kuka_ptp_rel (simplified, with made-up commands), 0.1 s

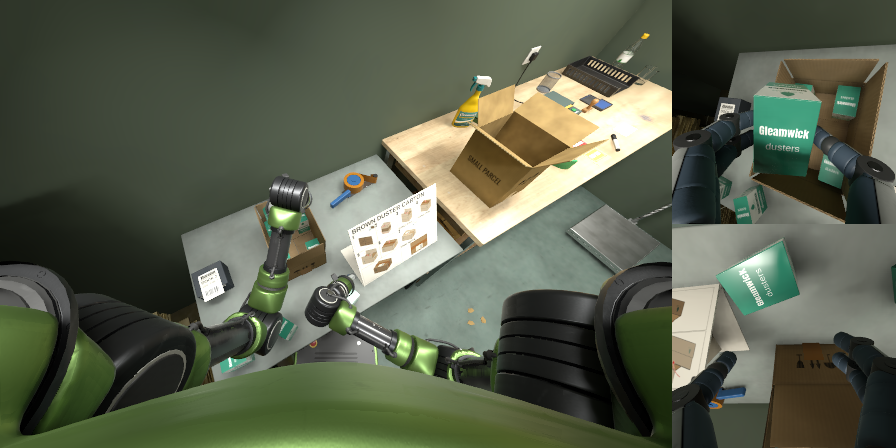R joints -65 -15 116 -48 -107 -61, 310 3 163, 32 13 -94, -50 86 -5, 102, tips 0 -60 146, 12 59 147, -12 59 147. L joints -18 6 125 -7 -100 125, 512 183 336, 22 56 -80, 54 -75 -38, 51, tips 0 34 145, 12 -34 147, -12 -34 147. Torso joints 754. Base. Head 0 60. Camera 100 0 963, 50 0 -87, 0 -100 0

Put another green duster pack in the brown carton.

R: PTP_REL {A1 -0.65, A2 0.10, A3 -1.57, A4 -1.18, A5 -0.44, A6 -4.04}
R: GRIP(102.6)
L: GRIP(36.1)
